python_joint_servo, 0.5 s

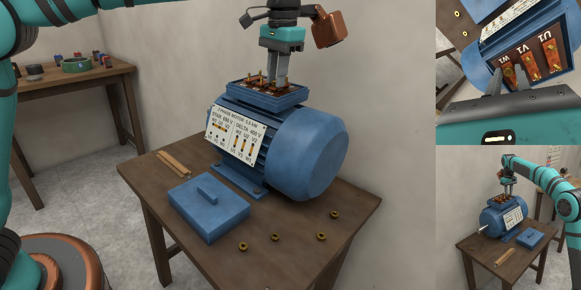R joints 13 19 68 0 93 -7, 830 -173 312, 0 0 -100, 10 100 0, 28. Base. Camera 415 -633 489, 41 75 -52, 88 -48 -1
arm.servo_j([0.221, 0.338, 1.179, -0.002, 1.623, -0.121])
arm.gripper.move(0.028)
base.move(0.000, 0.000, 0.000)

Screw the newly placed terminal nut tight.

arm.servo_j([0.222, 0.338, 1.179, 0.004, 1.621, -1.373])
